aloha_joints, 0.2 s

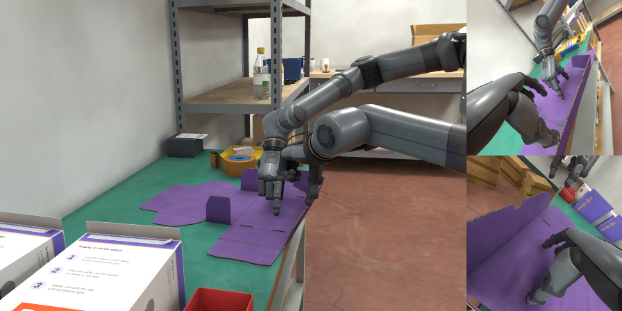R joints 69 35 -80 81 103 -44 -43, 573 34 776, 1 0 -100, 0 100 0, 61, tips 17 -6 123, 28 100 125, 6 44 74, -13 41 66. L joints -3 69 -13 132 72 -40 -9, 490 200 882, 19 -21 -96, -64 72 -28, 46, tips 17 -4 122, 27 -89 124, 6 -44 75, -13 -40 67. Torso joints 608. Base. Camera 364 1070 1199, 29 -92 -27, -96 -29 -3
[-0.044, 1.209, -0.224, 2.302, 1.254, -0.703, -0.160, 0.48, 0.017, -0.004, 0.122, 0.027, -0.089, 0.124, 0.006, -0.044, 0.075, -0.013, -0.040, 0.067, 1.208, 0.614, -1.401, 1.413, 1.806, -0.772, -0.751, 0.64, 0.017, -0.006, 0.123, 0.028, 0.100, 0.125, 0.006, 0.044, 0.074, -0.013, 0.041, 0.066, 0.608, 0.000, 0.000, 0.000]

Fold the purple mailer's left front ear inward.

[-0.273, 1.184, -0.137, 2.427, 1.058, -0.652, -0.032, 0.48, 0.017, -0.003, 0.122, 0.027, -0.089, 0.124, 0.006, -0.044, 0.076, -0.013, -0.040, 0.067, 1.207, 0.588, -1.423, 1.390, 1.790, -0.782, -0.755, 0.62, 0.017, -0.005, 0.124, 0.028, 0.097, 0.125, 0.006, 0.044, 0.073, -0.013, 0.041, 0.066, 0.608, 0.000, 0.000, 0.000]
